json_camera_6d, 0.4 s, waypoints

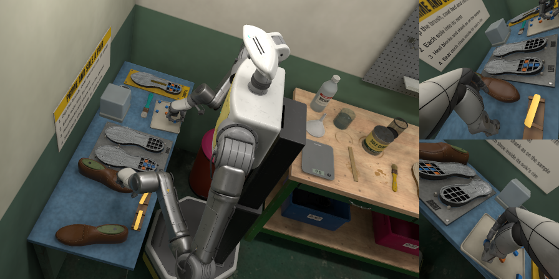R -176 -95 1863, -22 61 76, -98 -12 -18, 0, tips 18 40 123, 19 63 125, 7 47 74, -11 44 65. L -331 194 1496, -23 61 76, 62 69 -37, 45, tips 12 -9 132, 16 -93 134, 7 -47 80, -11 -43 71. Base. Camera 1439, 24 -60 -76
{"right": {"position": [-0.176, -0.095, 1.863], "rotation": [0.014, 0.783, -0.622, -0.976, -0.125, -0.179], "gripper": 0.000, "thumb": [0.018, 0.040, 0.123], "index": [0.019, 0.063, 0.125], "middle": [0.007, 0.047, 0.074], "ring": [-0.011, 0.044, 0.065]}, "left": {"position": [-0.331, 0.194, 1.496], "rotation": [0.751, -0.384, 0.537, 0.618, 0.695, -0.368], "gripper": 0.045, "thumb": [0.012, -0.009, 0.132], "index": [0.016, -0.093, 0.134], "middle": [0.007, -0.047, 0.080], "ring": [-0.011, -0.043, 0.071]}, "base": [0.000, 0.000, 0.000]}

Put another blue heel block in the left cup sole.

{"right": {"position": [-0.212, -0.044, 1.798], "rotation": [-0.084, 0.771, -0.632, -0.984, -0.163, -0.067], "gripper": 0.000, "thumb": [0.019, 0.046, 0.121], "index": [0.020, 0.057, 0.122], "middle": [0.007, 0.047, 0.073], "ring": [-0.011, 0.045, 0.063]}, "left": {"position": [-0.331, 0.195, 1.496], "rotation": [0.752, -0.385, 0.536, 0.618, 0.695, -0.368], "gripper": 0.045, "thumb": [0.012, -0.008, 0.133], "index": [0.016, -0.093, 0.134], "middle": [0.007, -0.047, 0.079], "ring": [-0.011, -0.043, 0.071]}, "base": [0.000, 0.000, 0.000]}
